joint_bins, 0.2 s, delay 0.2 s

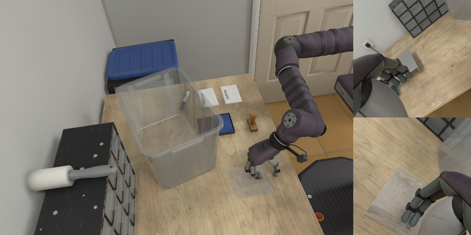R joints 10 87 60 100 -127 80 94, 605 153 14, -4 0 -100, 100 4 -4, 37, tips 22 -4 139, 21 47 140, 4 49 140, -9 32 70, -22 31 62. L joints 15 -19 -13 109 -1 48 -36, 375 508 327, 0 0 -100, -100 0 0, 114, tips 15 24 137, 21 -109 141, 4 -109 141, -13 -110 136, -28 -111 118. Torso joints 581. Camera 840 697 897, 3 -71 -70, -99 8 -13

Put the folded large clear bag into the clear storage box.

131 133 126 143 120 138 143 86 128 128 128 128 128 128 128 128 128 128 128 128 128 128 128 126 128 124 132 128 123 127 255 128 128 128 128 128 128 128 128 128 128 128 128 128 128 128 136
